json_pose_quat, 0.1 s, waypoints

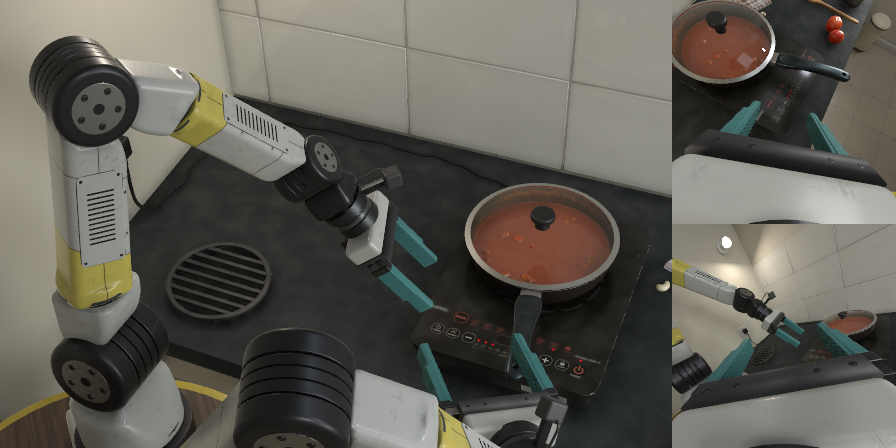R 500 -94 1171, 11 99 -7, 98 -12 -17, 110. L 542 156 1038, 53 -28 -80, -47 -89 0, 80. Camera 109 -889 2240, 20 69 -69, 94 -34 -7
{"right": {"position": [0.500, -0.094, 1.171], "rotation": [0.498, -0.586, -0.438, -0.466], "gripper": 0.110}, "left": {"position": [0.542, 0.156, 1.038], "rotation": [0.076, 0.921, -0.227, 0.309], "gripper": 0.080}}

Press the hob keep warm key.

{"done": true}
